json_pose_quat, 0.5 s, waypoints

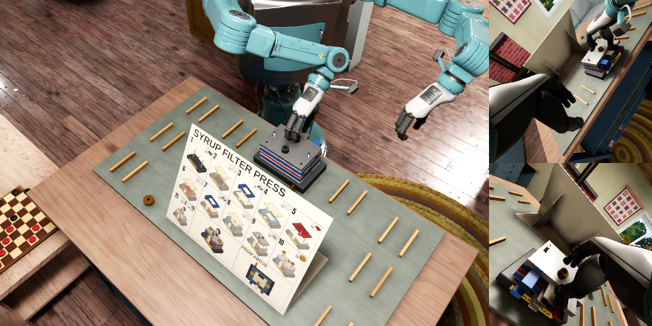R 529 -49 131, 17 -22 -96, 67 -69 28, 50, tips 16 12 125, 24 77 125, 7 78 126. L 621 219 210, 0 0 -100, -41 91 0, 34, tips 15 -22 124, 21 -71 125, 4 -71 125. Base. Camera 1297 -248 1012, -61 3 -79, 10 99 -3
{"right": {"position": [0.529, -0.049, 0.131], "rotation": [0.135, 0.918, 0.370, 0.040], "gripper": 0.050, "thumb": [0.016, 0.012, 0.125], "index": [0.024, 0.077, 0.125], "middle": [0.007, 0.078, 0.126]}, "left": {"position": [0.621, 0.219, 0.210], "rotation": [0.001, 0.212, -0.977, -0.001], "gripper": 0.034, "thumb": [0.015, -0.022, 0.124], "index": [0.021, -0.071, 0.125], "middle": [0.004, -0.071, 0.125]}, "base": [0.000, 0.000, 0.000]}

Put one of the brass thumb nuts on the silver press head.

{"right": {"position": [0.520, -0.138, 0.172], "rotation": [0.103, 0.878, 0.466, 0.042], "gripper": 0.044, "thumb": [0.015, 0.017, 0.124], "index": [0.024, 0.076, 0.125], "middle": [0.006, 0.077, 0.125]}, "left": {"position": [0.620, 0.219, 0.210]}}
